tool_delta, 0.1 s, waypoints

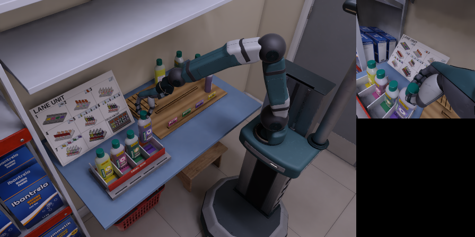R -142 908 893, -21 92 -32, -83 0 55, 25, tips 16 25 125, 21 65 125, 4 64 125. Base. Camera 2022, 1 72 69, 100 -1 0

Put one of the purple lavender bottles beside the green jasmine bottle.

R481501546500500500486t501517496i499491497m500493497 B501500500
